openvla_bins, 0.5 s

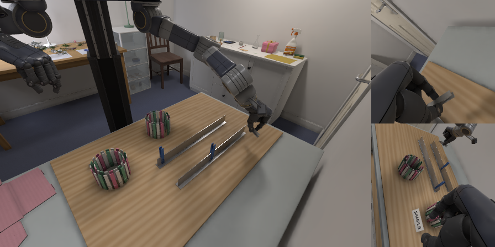R -377 -96 461, -4 79 62, 100 -1 7, 14, tips 15 26 124, 15 68 125, 7 44 74, -10 41 66, -21 39 59. L 255 20 628, -1 73 68, -96 18 -21, 0, tips 15 -37 124, 16 -56 125, 7 -44 64, -10 -42 56, -22 -41 52. Base. Camera 473, 4 -79 -61

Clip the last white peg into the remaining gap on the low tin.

128 128 128 128 128 128 39 128 128 128 128 128 128 128 128 128 128 128 128 128 128 128 100 114 137 126 175 166 1 128 128 128 128 128 128 128 128 128 128 127 127 128 128 128 128 128 128
